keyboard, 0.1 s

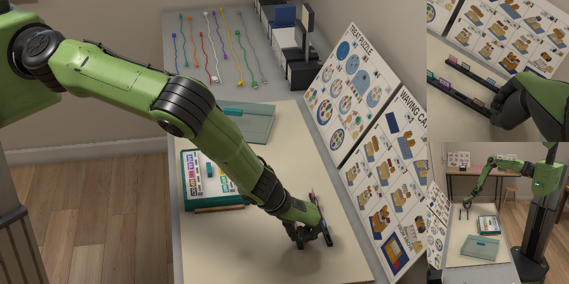R 157 930 984, -1 100 10, 99 0 10, 9, tips 15 34 124, 24 58 126, 6 59 126, -10 40 66. Base. Camera 1789, -3 55 83, 100 5 0

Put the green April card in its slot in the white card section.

> x9 thumb 0 2 0 index 0 -3 0 middle 0 -3 0
